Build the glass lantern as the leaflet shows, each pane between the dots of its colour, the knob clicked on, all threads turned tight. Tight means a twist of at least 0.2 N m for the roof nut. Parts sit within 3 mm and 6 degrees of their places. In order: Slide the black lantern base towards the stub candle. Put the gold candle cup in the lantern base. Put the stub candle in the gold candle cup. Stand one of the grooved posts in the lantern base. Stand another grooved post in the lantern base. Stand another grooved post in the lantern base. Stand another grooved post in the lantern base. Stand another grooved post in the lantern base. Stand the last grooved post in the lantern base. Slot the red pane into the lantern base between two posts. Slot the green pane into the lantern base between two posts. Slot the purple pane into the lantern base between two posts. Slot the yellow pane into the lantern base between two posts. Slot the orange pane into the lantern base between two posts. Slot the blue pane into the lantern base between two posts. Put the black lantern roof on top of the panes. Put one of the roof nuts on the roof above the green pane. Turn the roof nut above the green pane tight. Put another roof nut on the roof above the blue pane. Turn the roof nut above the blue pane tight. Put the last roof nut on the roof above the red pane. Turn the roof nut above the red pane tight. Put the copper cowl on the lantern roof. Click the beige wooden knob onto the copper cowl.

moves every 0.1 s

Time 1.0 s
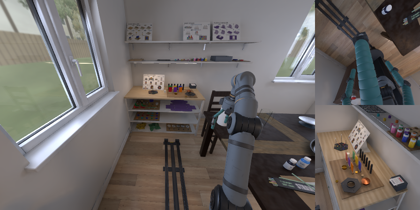C528 R603606375500600501600500495128e582563329

hold
B501500500
B504500500
B508500500
B512500500
B516500500
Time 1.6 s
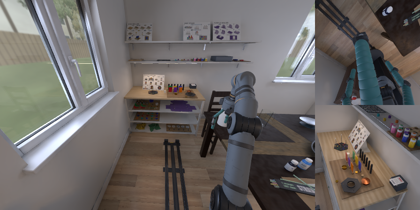C528 R603606375501600501600500495128e582563329

B520500500
B524500500
B528499500
B532499500
B536500500
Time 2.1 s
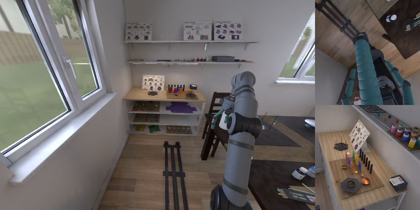C528 R603606375500600501600500495128e581563329

B539500500
B542500500
B545500500
B549499500
B552499500
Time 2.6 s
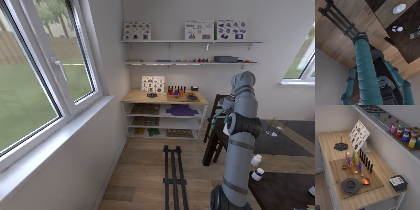C528 R603606375501600501600499495128e582563329

B555500500
B557500500
B560499500
B562499500
B565500500
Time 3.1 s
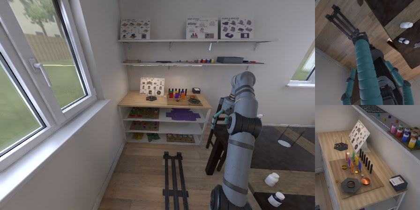C528 R603606375501600501600500495128e581563329

B566500500
B569499500
B570499500
B571499500
B572499500
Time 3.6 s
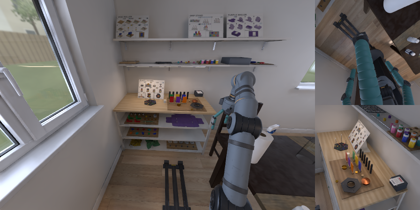C528 R603606375501600501600500495128e582563329

B573500500
B575500499
B575499499
B576499500
B576499500
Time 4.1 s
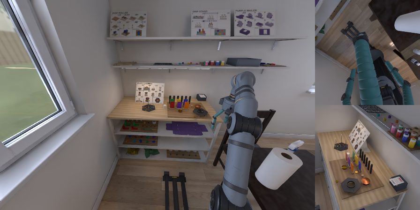C528 R603606375501600501600499495128e582563333

B576499500
B575500500
B575500500
B574499500
B573499500
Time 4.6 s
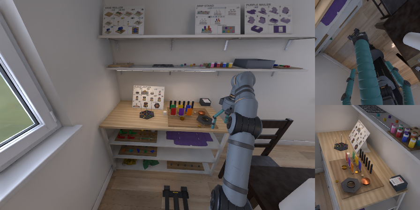C528 R603606375501600501600499495128e582563329

B573500500
B571500500
B570499500
B568499500
B565500500
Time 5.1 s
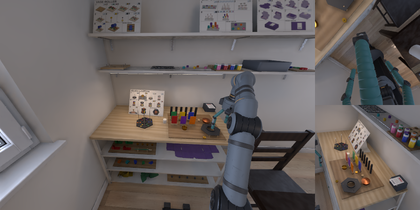C528 R603606375501600501600500495128e581563329

B563500500
B561499500
B560499500
B557500500
B554500500
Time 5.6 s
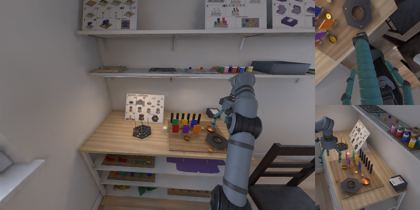C528 R603606375500600501600500495128e581563332

B550499500
B547499500
B544500500
B542500500
B538500500
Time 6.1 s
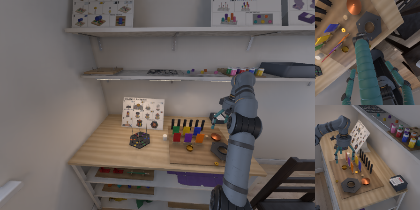C528 R603606375501600501600499495128e582563329

B534500500
B530500500
B526500500
B523499500
B519499500
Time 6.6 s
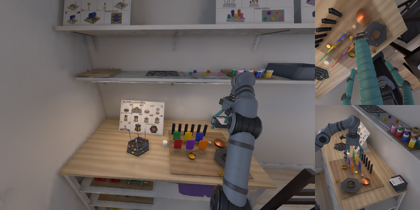C528 R603606375501600501600499495128e582563329

B515500500
B508501500
hold
hold
hold
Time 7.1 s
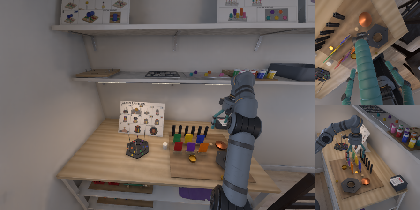C528 R603606375501600501600499495128e582563329

hold
hold
hold
hold
hold
hold
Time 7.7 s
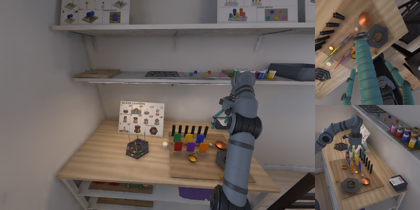C528 R603606375501600501600499495128e582563329

Re499493496
Re498488493
R500500500e498486492
Re498485492
R500500500e497483492
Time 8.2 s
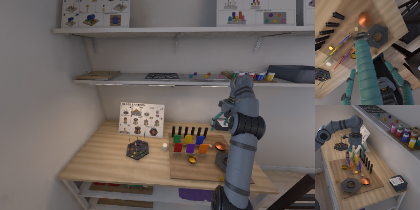C528 R603610375500600500600500495128e581562326

Re497481492
Re498480493
Re498479493
Re498478494
Re498477494
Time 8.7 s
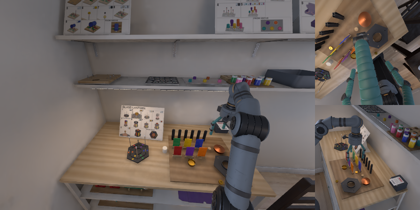C528 R603619375500600501600500495128e580560323

Re498477495
Re499478496
Re499478497
Re499479498
R500500499e500479498
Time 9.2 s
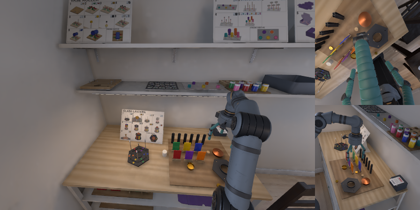C528 R603629375500600501600500494128e579558321

Re500480499
Re500480500
Re501481501
Re501481502
Re501481502
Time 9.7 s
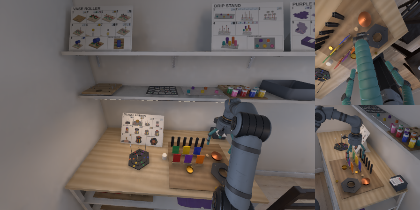C528 R603641375500600501600500494128e579559321

R500499500e501481503
Re502482503
Re502482504
Re502482504
Re502482504
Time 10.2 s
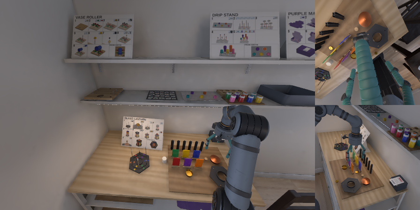C528 R603652375500600501600500494128e580561323

Re502483505
Re502485505
R500499500e502488504
Re502491503
Re501493502
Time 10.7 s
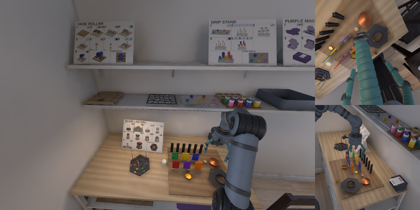C528 R603660375500600501600500494128e581562326

Re501494502
R500499500
hold
hold
hold
R488501501499501500460
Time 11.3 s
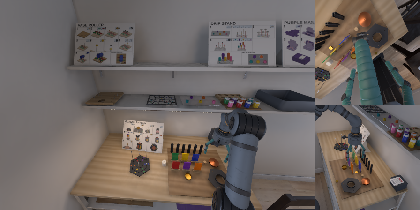C528 R603661375500600501600500494128e582562326

R474504503499502500460
R460507505500502499460
R451508505500503499460
R447508505500504500460
R447509505500504500460
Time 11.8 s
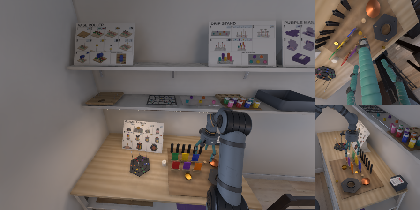C528 R581665377501600501599499489095e569560329

R446509505500504500460
R446509505500504500460
R446509506500504501460
R446510506500504501460
R446509506500504500500
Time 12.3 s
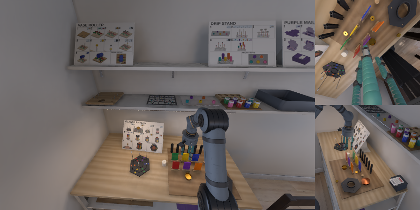C528 R555670380501600500598500482054e552561334

R446509505500504500500
R446509505500504500500
R447510505500504500500
R446509506500504501500
R446509506500504501500
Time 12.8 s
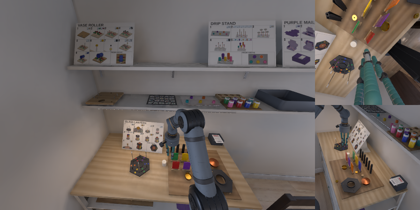C528 R522676383501600499596499473028e533565339

R446510505501504500500
R446510505501504500500
R446509506501504500500
R447510506500504501500
R448512505500504501500
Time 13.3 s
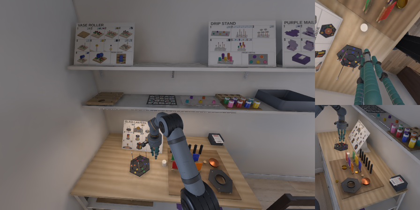C528 R493681386501600499594499466028e513574343

R451516505501504501500
R466527504
R482537502501501500500
R495537501
R500529501
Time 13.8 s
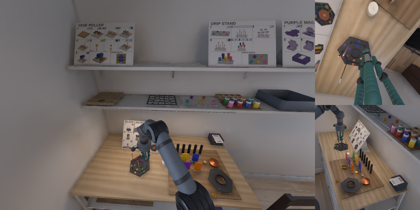C528 R477696387501600499592498461028e500588347

R501520500
R501511500
R501505500
hold
hold
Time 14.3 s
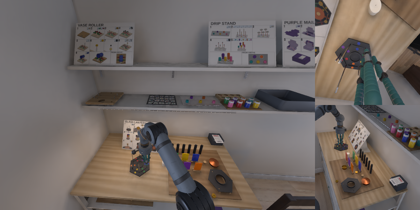C528 R477702387501600500592499462028e499591349

hold
hold
R499509502500501500492
R498519504
R498526503
R499527502
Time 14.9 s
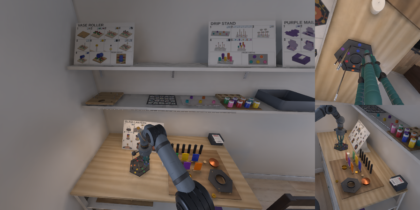C528 R477707388501600500592499461020e498597351

R500522500
R500513499500500501480
R500506500
hold
hold
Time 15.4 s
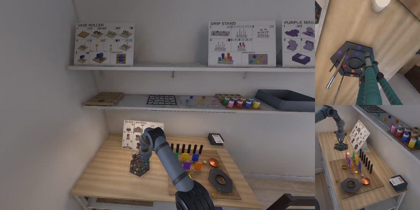C528 R477716388500600499592500461005e497602352

hold
hold
hold
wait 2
R506499497
R512499495
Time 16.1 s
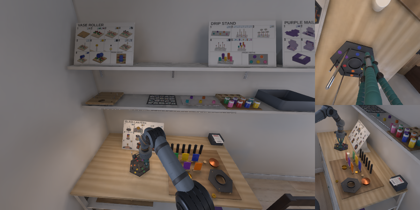C528 R477716388500600500592500461005e498601352

R518499492
R523499490499501499500
R525499489
R523499489
R522499490
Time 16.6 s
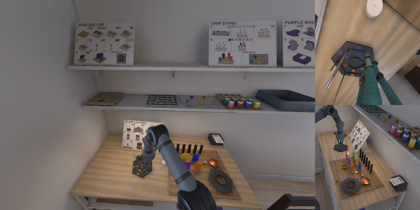C528 R484716385499600501592502461005e502596352

R522499490
R523499489
R523499489
R522499490
R519499490
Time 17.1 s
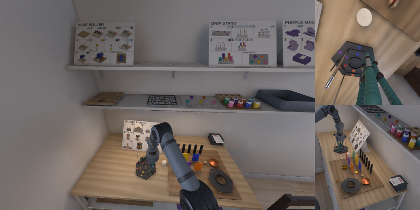C528 R491716382498600502592502461005e507593353

R514499492
hold
R507499496
hold
R505499498500500500518
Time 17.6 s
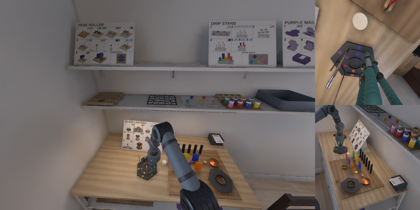C528 R494716381500600500592501461005e508593353

R502499499
R500499500
hold
hold
hold
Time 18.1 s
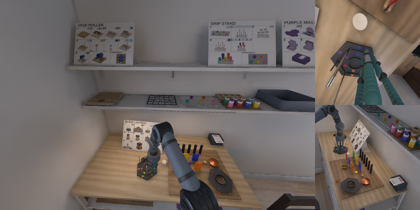C528 R493715381500600500592500461024e507593353

hold
hold
hold
hold
hold
R500487500
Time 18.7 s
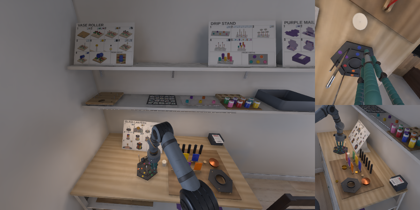C528 R493715381500600500592500461024e507593353

R500473501
R500459500
R502453499499501500540
R512457498499502500540
R525468496499502500540
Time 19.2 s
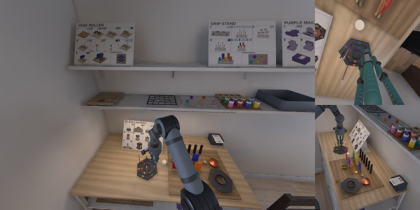C528 R497693381499600501591501459031e512578346

R540482493499503500540
R551493491499505499500
R556499490499505499500
R555500490500505500500
R554500489500505500500
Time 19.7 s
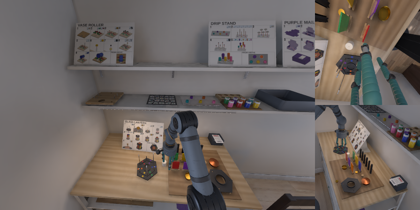C528 R521690376500600501588501453067e530569343

R555499489499505500500
R554499490499505500500
R554500490499505499500
R554502490500505499500
R551507490500504500500
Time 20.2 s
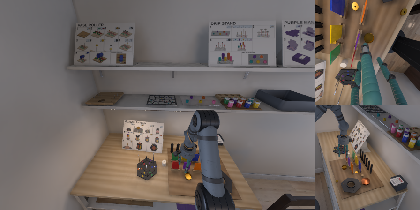C528 R554691370500600500583501444068e551566341

R536522492500503500500
R519535496499502499500
R506537499
R500530500
R499519500501500500500
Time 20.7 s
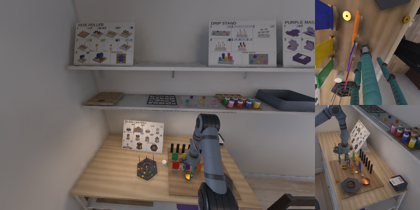C528 R562707368500600499581499442068e560577350

R500511499
R500505500
hold
hold
hold
hold
